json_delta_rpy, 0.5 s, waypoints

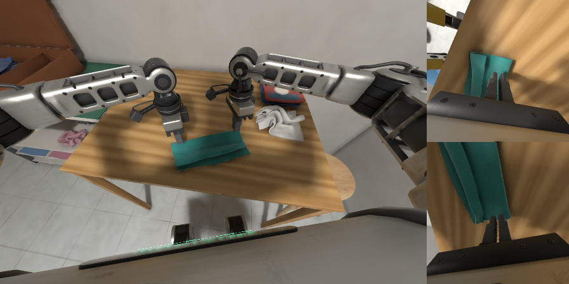R 432 -137 59, -10 -2 -99, 99 13 -10, 6. L 405 63 59, -10 -1 -99, 99 14 -11, 5. Base. Head -8 55. Camera 112 -10 443, 57 -8 -82, -14 -99 0

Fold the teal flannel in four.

{"right": {"position": {"x": -2.9, "y": 0.2, "z": -34.3}, "rotation": {"roll": 0.0, "pitch": 0.0, "yaw": 0.2}, "grip": 0.07}, "left": {"position": {"x": -3.1, "y": -1.3, "z": -34.3}, "rotation": {"roll": 0.1, "pitch": -0.2, "yaw": -0.6}, "grip": 0.07}}
